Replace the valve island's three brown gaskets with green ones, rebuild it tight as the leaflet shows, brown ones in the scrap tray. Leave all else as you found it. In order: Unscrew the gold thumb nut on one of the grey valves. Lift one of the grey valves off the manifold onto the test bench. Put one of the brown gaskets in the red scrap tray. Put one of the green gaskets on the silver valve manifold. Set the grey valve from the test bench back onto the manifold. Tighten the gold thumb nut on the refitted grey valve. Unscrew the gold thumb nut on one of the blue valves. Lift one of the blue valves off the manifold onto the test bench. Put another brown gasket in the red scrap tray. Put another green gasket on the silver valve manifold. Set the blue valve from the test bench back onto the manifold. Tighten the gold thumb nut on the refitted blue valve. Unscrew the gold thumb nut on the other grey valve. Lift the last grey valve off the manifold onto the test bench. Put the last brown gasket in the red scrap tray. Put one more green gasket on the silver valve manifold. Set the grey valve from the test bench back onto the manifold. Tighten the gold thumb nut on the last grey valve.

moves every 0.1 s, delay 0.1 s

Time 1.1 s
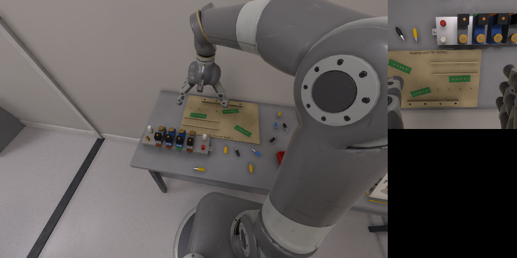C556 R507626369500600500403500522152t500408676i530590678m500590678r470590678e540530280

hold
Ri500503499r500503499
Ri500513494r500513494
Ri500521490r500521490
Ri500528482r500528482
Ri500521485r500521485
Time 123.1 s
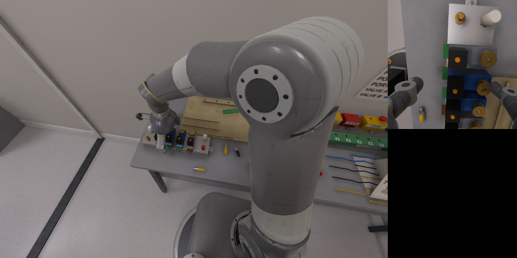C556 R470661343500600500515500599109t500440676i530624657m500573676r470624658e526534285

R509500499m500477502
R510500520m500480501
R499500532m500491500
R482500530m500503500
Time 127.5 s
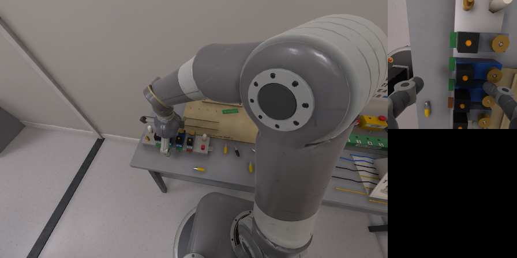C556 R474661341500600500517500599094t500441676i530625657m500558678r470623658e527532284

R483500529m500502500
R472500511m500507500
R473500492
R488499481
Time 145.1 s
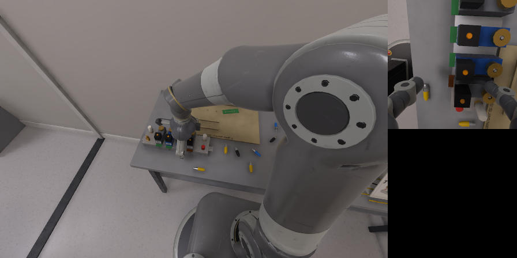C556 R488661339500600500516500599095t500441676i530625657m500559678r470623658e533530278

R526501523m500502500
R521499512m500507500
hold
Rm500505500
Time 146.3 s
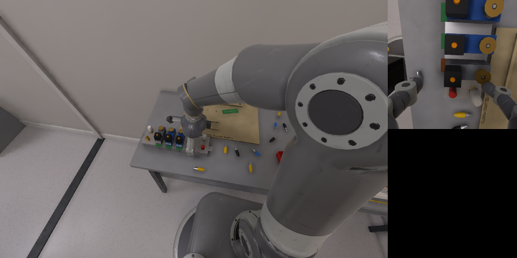C556 R497661340500600500517500599099t500440676i530625657m500562678r470623658e536529275

R475500492m500487501
R483500487m500481502
R491500501m500478501
R499500522m500479501
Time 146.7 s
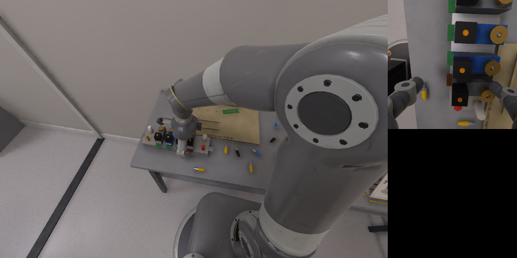C556 R489661338500600500516500599105t500441676i530625657m500569677r470623658e534529276

R513500530m500490500
R527500521m500502500
R530499499m500507500
R523500482
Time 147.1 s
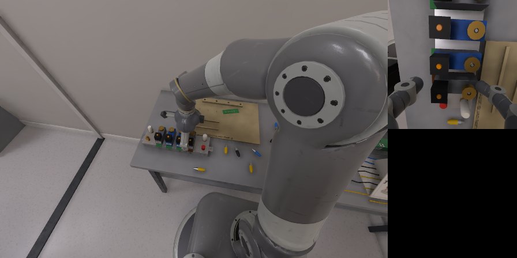C556 R494661347500600500516500599087t500440676i530625657m500550678r470623658e534531281

R505500479m500505500
R488500484
R479500493
R474500497
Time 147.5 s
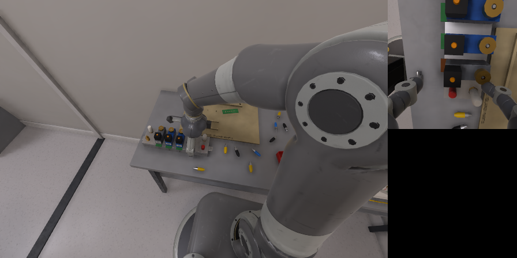C556 R497661340500600500517500599099t500440676i530625657m500562678r470623658e536529275

R475500492m500488501
R483500487m500481501
R491500501m500477502
R498500521m500477501
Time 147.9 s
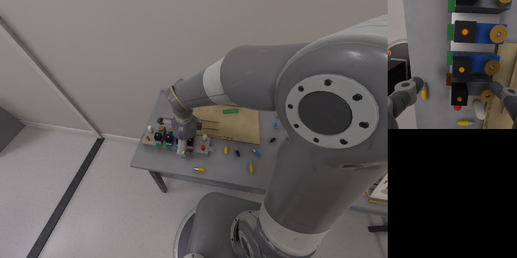C556 R489661338500600500516500599107t500441676i530625657m500570677r470623658e534529276

R512501530m500493500
R527501522m500503500
R530499500m500507500
R523499482
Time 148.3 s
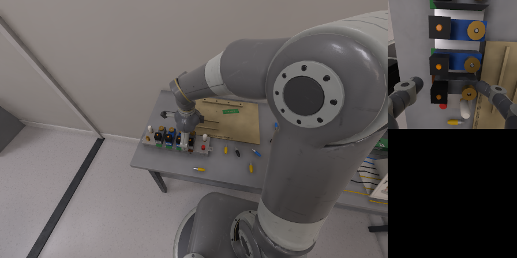C556 R494661347500600500516500599088t500440676i530625657m500551678r470623658e534531282

R505499478m500504500
R488500483
R479501493
R475500497
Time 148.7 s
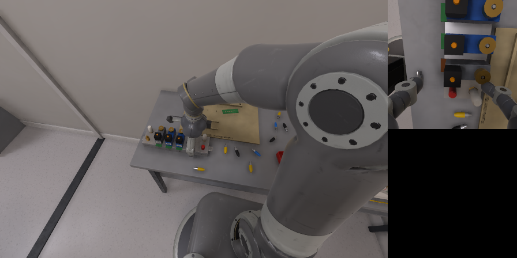C556 R497661340500600500517500599099t500440676i530625657m500562678r470623658e536529275

R477501491m500488501
R484501487m500482502
R493500502m500479501
R499500522m500483501
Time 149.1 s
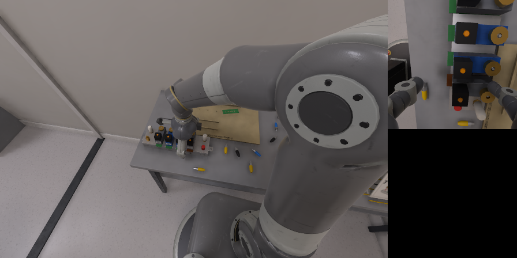C556 R489661338500600501516499599102t500441676i530625657m500565677r470623658e534529276

R512501530m500497500
R525501523m500504500
R521499511m500507500
hold
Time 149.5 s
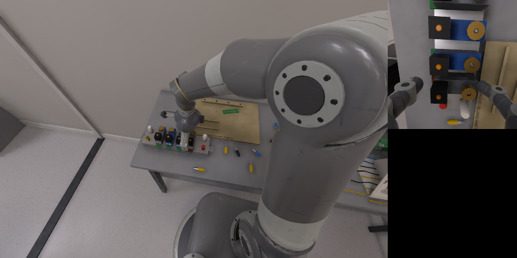C556 R493661347500600500516500599089t500440676i530625657m500552678r470623658e534531282

hold
hold
R501506499t500505500m500496500
R500512499t500504500i500499500r500501499
